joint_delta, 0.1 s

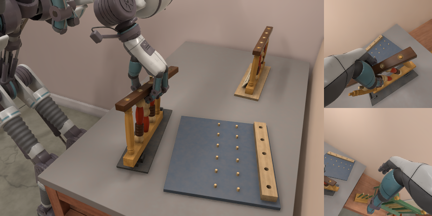R joints 130 64 -50 105 -98 107 -145, 644 -392 512, 0 0 -100, 100 0 0, 119, tips 21 -14 152, 30 130 154, 6 130 155. L joints 134 22 -94 113 75 -94 97, 641 -76 191, -19 4 -98, -97 -15 18, 17, tips 22 -37 155, 34 -73 154, 9 -76 155. Torso joints 376. Base. Camera 1012 -674 627, -38 73 -57, 89 46 0

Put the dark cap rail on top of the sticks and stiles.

Rt500500500i500500500m500500500 L500495499496502497499485t499493498i500501500m501503499 B500500500
